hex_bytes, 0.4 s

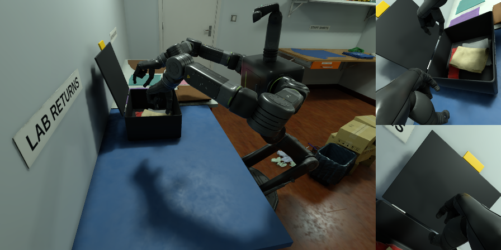R -213 342 905, -39 92 -7, -90 -40 -17, 19, tips 14 23 124, 15 71 126, 6 44 74, -10 40 66, -21 39 60. L -85 365 692, 0 100 0, 77 0 -64, 28, tips 15 -17 124, 15 -76 125, 6 -44 74, -10 -40 66, -21 -39 60. Base. Camera 577, 3 53 84, 100 -5 0

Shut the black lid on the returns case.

7CAA2555165F7F77FDC298057EB80080180E80080080080080080080080080080078E95A7FC800800800B3C800800800800800800800800800800800800800800800800800800
